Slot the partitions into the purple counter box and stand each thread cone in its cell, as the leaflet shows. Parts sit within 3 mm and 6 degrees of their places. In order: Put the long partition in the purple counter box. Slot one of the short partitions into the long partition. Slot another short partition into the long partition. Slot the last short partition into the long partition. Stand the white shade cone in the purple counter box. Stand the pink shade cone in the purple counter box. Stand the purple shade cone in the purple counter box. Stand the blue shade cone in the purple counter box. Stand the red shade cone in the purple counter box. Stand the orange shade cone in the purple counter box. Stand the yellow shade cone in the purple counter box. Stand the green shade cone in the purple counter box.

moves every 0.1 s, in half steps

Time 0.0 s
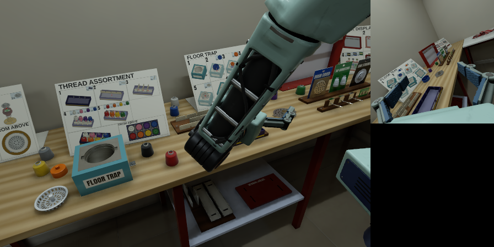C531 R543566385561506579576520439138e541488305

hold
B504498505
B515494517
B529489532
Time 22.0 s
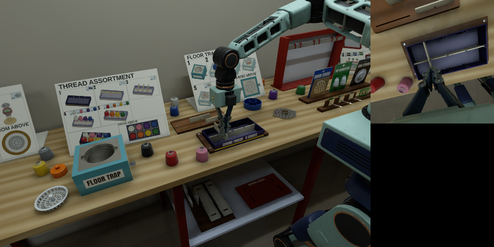C531 R524618426500600499594500535001e602517450

R500506500502500499500
R500510500
R500512500
R500512500
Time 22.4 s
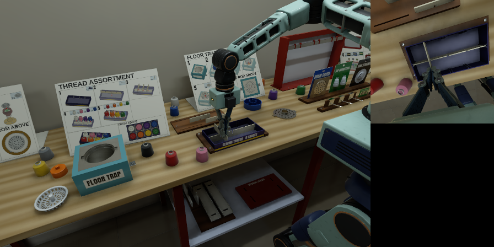C531 R524620426501600500594499535001e601517450

R500510500
R500510500
R500512500
R500512500
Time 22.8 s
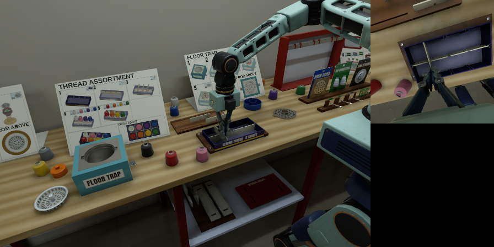C531 R524623426501600500594499535001e600519450

R500512500
R502510499
R500510500
R500510500
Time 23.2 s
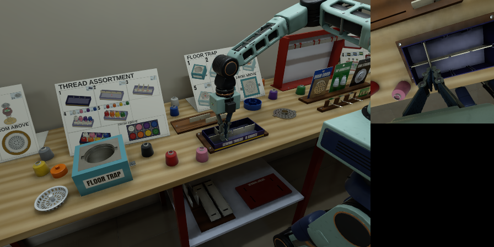C531 R524625426501600500594499535001e600520450

R500510500e499514503
Re502514504
R500500500
hold
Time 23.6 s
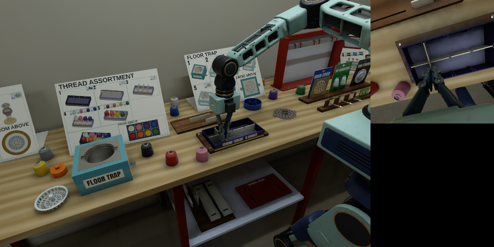C531 R524625426501600499594499535001e600521451

hold
hold
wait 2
R500502500500500500518
hold
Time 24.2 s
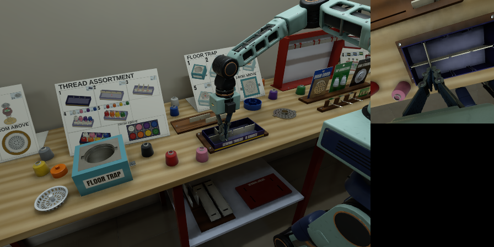C531 R524625426501600500594499535001e600521451

hold
R500498500
hold
hold
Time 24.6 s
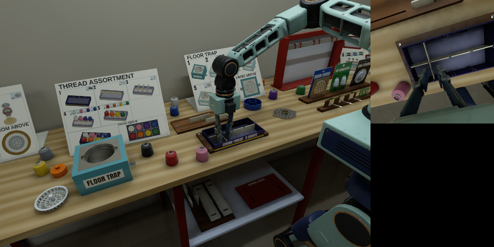C531 R524625426501600500594499535024e600521451

hold
hold
R500478500
R499454503500504500500
R490442516500518500500
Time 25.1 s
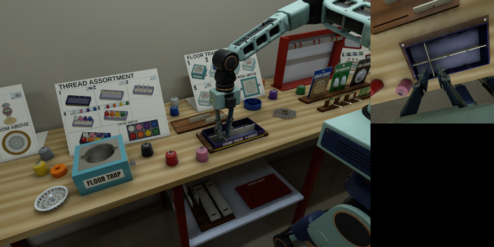C531 R524619427501600500594500533024e601518450

R478448533500534500500
R470468549497546499500
R465488556497554499500e483504497
R462498560500558500500e477512498
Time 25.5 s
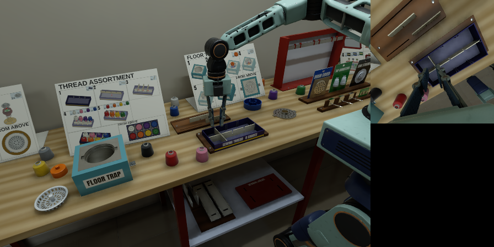C531 R517613438501600498600499497024e599514449

R463500557500558500500e474512497
R465500556500558500500e476510496
R464500559503558501500e471508494
R464498559503558501500e471510494
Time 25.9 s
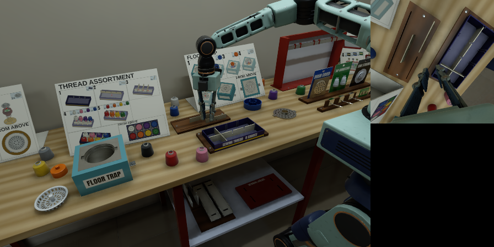C531 R509613450500600498589499454024e593517448

R464498559500558500500
R465500558500558500500
R463500557501556502500
R465498556503554501500
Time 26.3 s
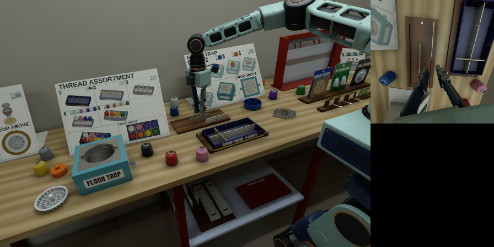C531 R502612462500600498565498424024e585520446

R469500552503552501500
R475506541501542502500e467524491
R481512531501530502500e475526494
R490514516503516501500
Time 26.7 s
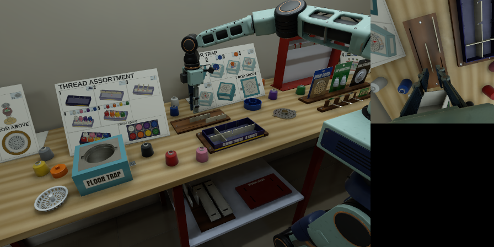C531 R496614471499600498536498407024e578525443

R496514506
R498508501
R500504500500500500500
hold
hold
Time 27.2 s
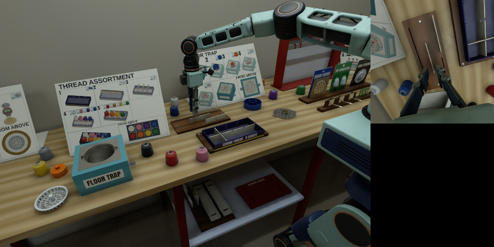C531 R496616472499600499535499406024e577526443

hold
R500516500
R501532497500498500500
R501538497
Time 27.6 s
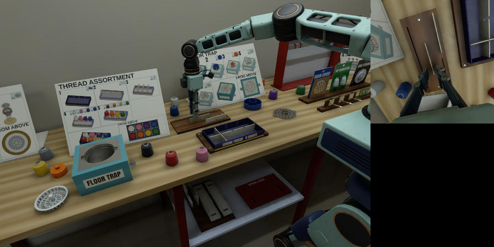C531 R496620471499600499536499407024e576528443

R502532499
R500524500
R499520498
R500512500
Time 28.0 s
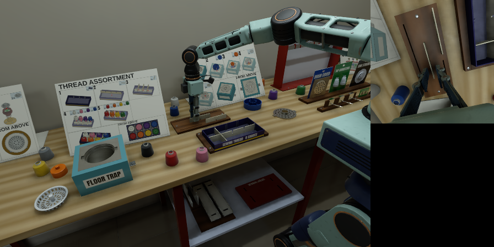C531 R496625471499600499536499407024e576531443

hold
hold
R500500500500500500476
hold
hold
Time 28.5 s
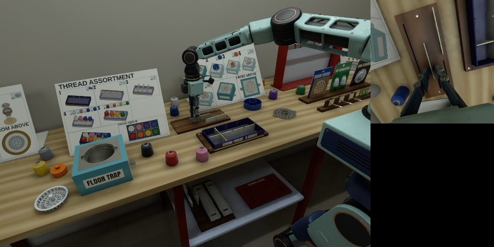C531 R496625471499600499536499407021e576531443

hold
hold
hold
hold
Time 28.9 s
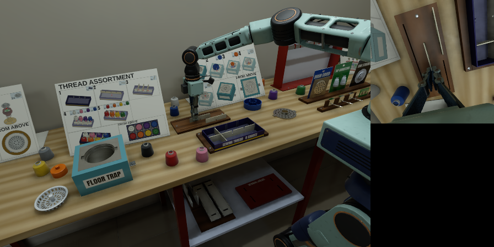C531 R496625471499600499536499407001e576531443

hold
R500478500
R502456499500498500500e511482504
R507436492500492500500
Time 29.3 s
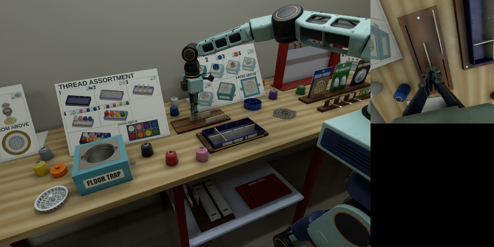C531 R496621471499600499536500407001e577529443

R515432484500482500500
R530450470500466500500
R544478457499452498500
R550496452499446498500
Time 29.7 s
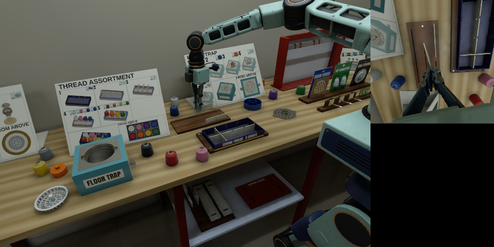C531 R502611465499600500557500418001e586519446

R550500450497446499500e556484516
R550500450497446499500e553490515
R550500452499446498500e549488510
R549500453500446500500
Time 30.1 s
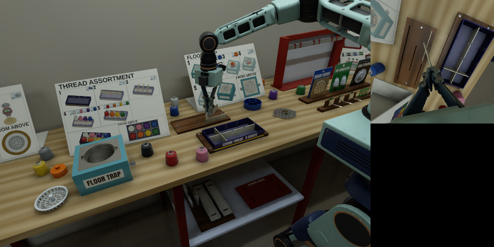C531 R512610456499600499583500444001e597515448

R550502452500446500500
R550500452499444498500
R548500451499446498500e540494505
R548502451499446498500
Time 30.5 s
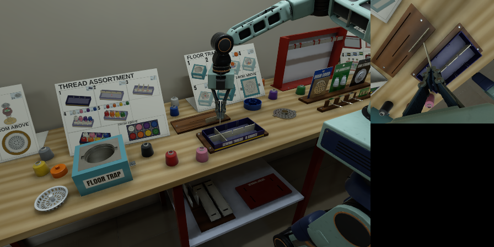C531 R523610445499600500598501483001e607512449

R550502452499446498500
R546500456499450498500
R541502461499456498500e532498503
R532510470500466500500
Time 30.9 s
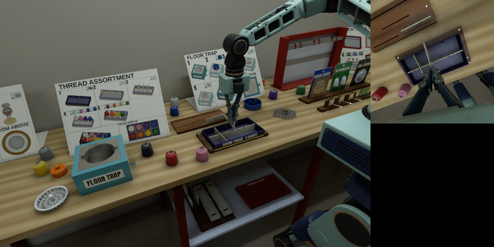C531 R533611435500600500598500522001e615510450

R521518479498476501500
R510518489497488499500
R503514496
hold
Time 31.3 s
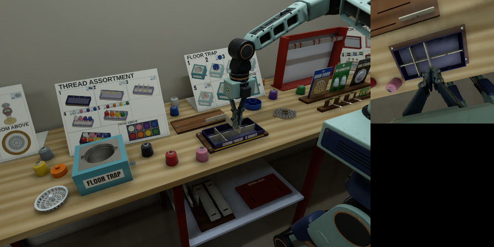C531 R537614431500600499593500536001e616512450

R500504500
hold
hold
hold
R500502500
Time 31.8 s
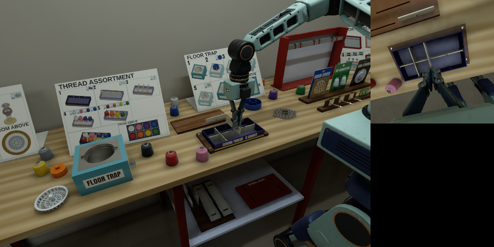C531 R537615431500600499593500536001e616512450

R500506500502500499500
R500510500
R500512500
R501512502
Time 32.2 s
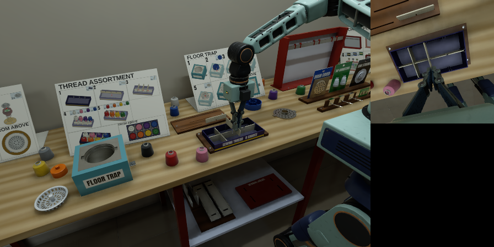C531 R537617431501600500593500536001e615513451

R501510502
R500510500
R500512500
R500512500
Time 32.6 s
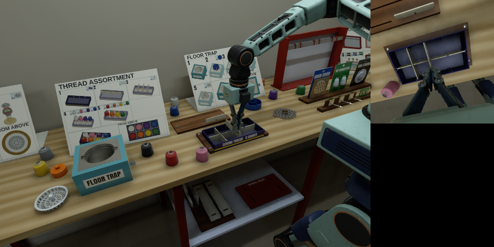C531 R537619431501600500593499536001e614514451

R500510500
R500510500e499512503
R500512500
R500512500
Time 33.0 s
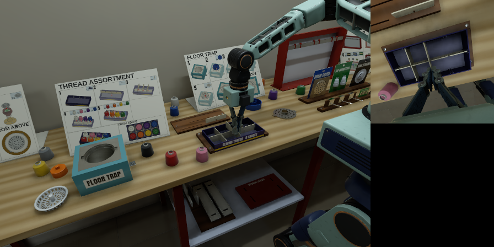C531 R537622431501600500593500536001e614516451

R500510500
R500510500
R500512500
R500512500
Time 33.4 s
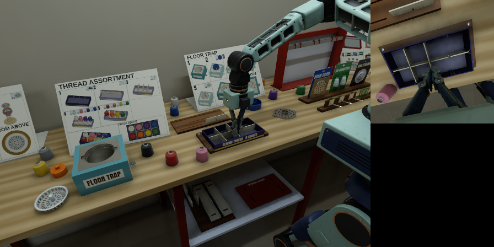C531 R537624431501600500593500536001e614517452

R500510500
R500510500
R500508500
hold
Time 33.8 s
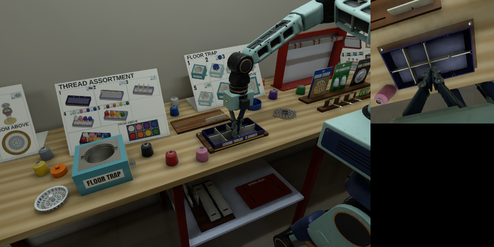C531 R537625431501600500593500536001e613518452

R500500500
hold
hold
hold
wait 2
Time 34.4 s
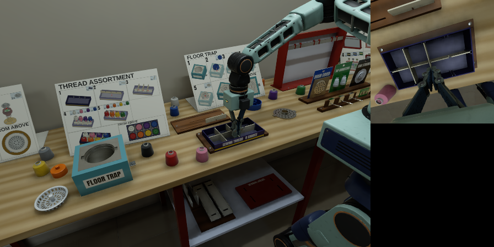C531 R537625431500600500593500536001e613517452

R500502500500500500518
hold
R500500500
hold
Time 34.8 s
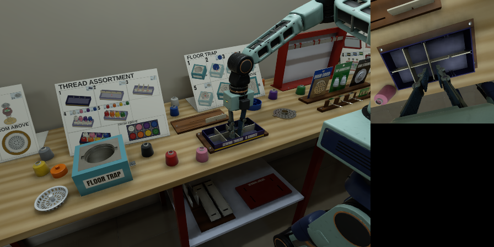C531 R537625431500600500593500536024e613518452

hold
hold
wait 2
R500476500
R499452503500504500500
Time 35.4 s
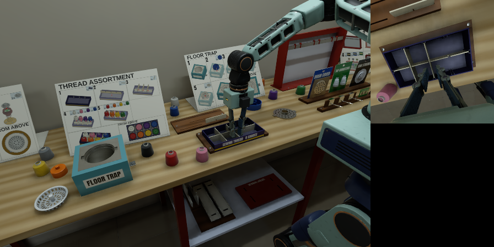C531 R537622431500600500594500535024e614516451

R492444515500518500500
R482448528499534498500e502480495
R474466539499548498500
R474488543500554500500
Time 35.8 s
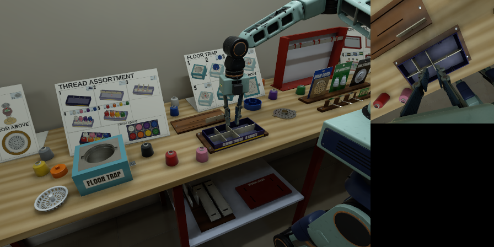C531 R533613438501600499600499508024e614511450

R471498547500558500500
R471498547498558501500e480506500
R471500547500558500500e480508500
R471500547500558500500e478508499
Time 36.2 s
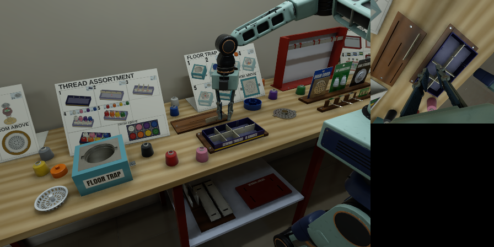C531 R527612448501600499593499464024e609512450

R471498547500558500500e475506498
R471498547500558500500e477504498
R471500547500558500500e474506497
R471500547501556502500e472506498
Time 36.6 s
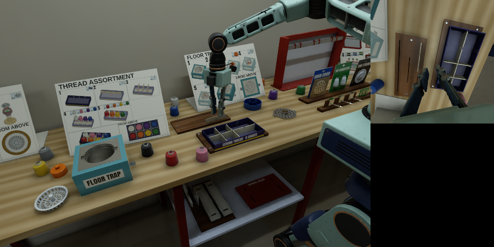C531 R521612457500600498573498431024e603514449

R473498546503554501500e474506497
R475500541500550500500
R480506532500542500500
R485512525503530501500
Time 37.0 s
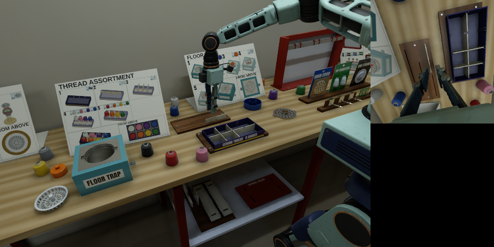C531 R515613466500600498540498408024e597516449

R493514512503516501500
R496514506
hold
R500504500500500500500
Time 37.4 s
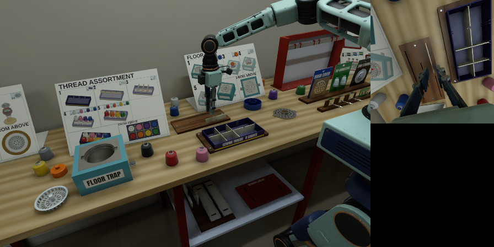C531 R515615468499600499536499407024e596517449

hold
hold
hold
R502516499
R502532499
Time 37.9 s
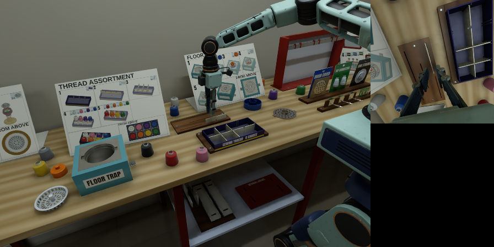C531 R515618467499600499536499407024e596518449

R500538500
R498532501e500524504
R500528500
R500522500
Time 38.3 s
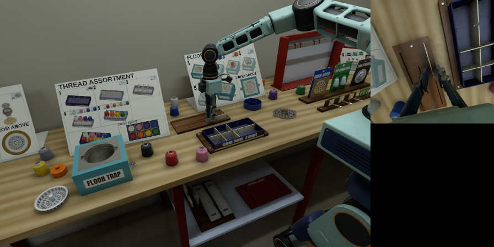C531 R515625468499600498536499407024e595522450

R500512500
hold
hold
R500500500501500502476
hold
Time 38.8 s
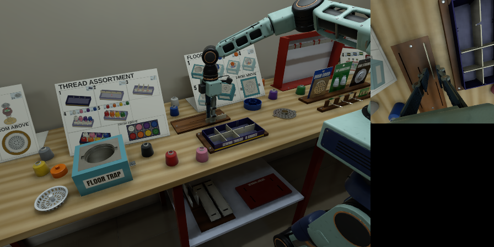C531 R515626467499600499536499407024e595523450

R500500500500500500500
hold
hold
hold
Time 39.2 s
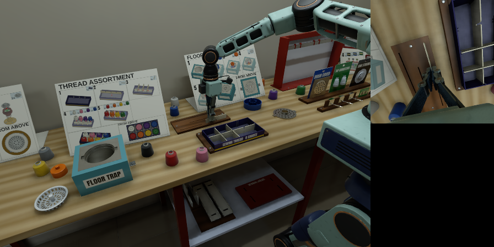C531 R515626468499600499536499407001e595523450

hold
hold
hold
hold
R500478500
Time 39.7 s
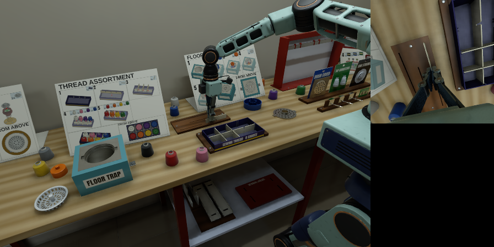C531 R515625468499600499536499407001e595523450

R502456499500498500500
R508436494500492500500
R516432486500482500500
R527450477500466500500e536470501
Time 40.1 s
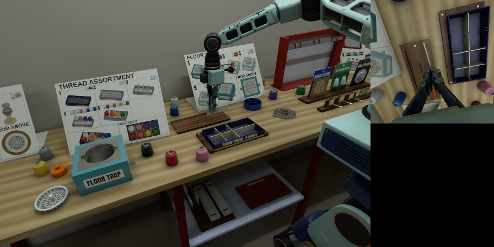C531 R517612466498600499545500411001e598515449

R538478467499452498500e542486505
R543494464499446498500e542490505
R542498463499446498500e541490503
R542500463499446498500e541492503
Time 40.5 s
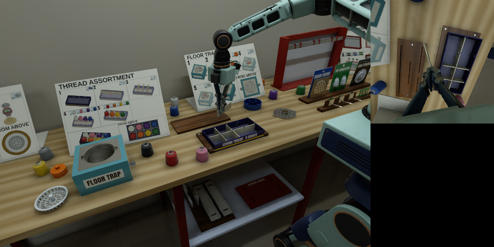C531 R526610458499600499576500436001e608511449

R542500463500444500500
R544500462500446500500
R544500462499446498500
R542500463497446499500e538498500
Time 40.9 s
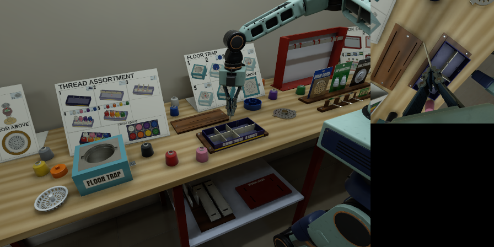C531 R536610449500600499596500472001e617509449

R540502463499446498500e538504502
R543502464500446500500
R542500463500446500500
R539500466499450498500
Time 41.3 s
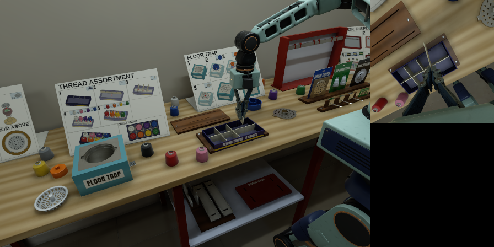C531 R545610441500600499599500513001e625508449

R535502470499456498500e528502498
R527510477499466498500
R519518484500478500500
R509518491500490500500
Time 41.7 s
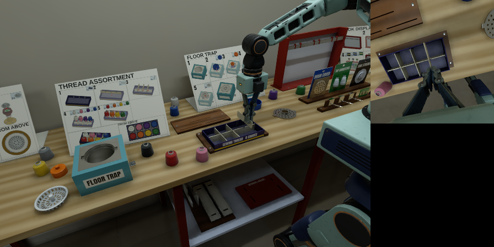C531 R550612437501600500594500534001e630509449

R503514496
R500508500
hold
hold
hold
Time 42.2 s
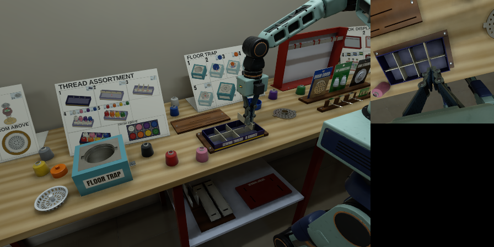C531 R550614437501600499594500535001e629510449

R500504500500498500500
R500508500
R499510498
R499510498
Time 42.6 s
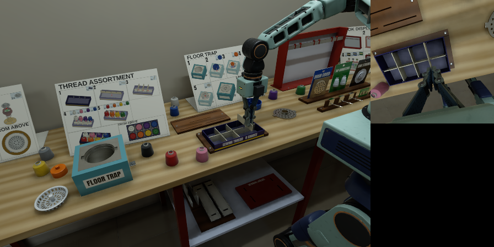C531 R550616436501600499593499536001e629510449

R500512500
R500512500
R500510500
R500510500
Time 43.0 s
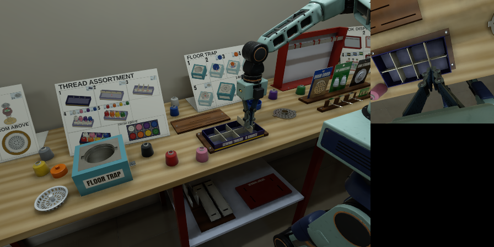C531 R550618436501600499593500536001e628512450

R501512502
R500512500
R500512500e500514504
R500510500
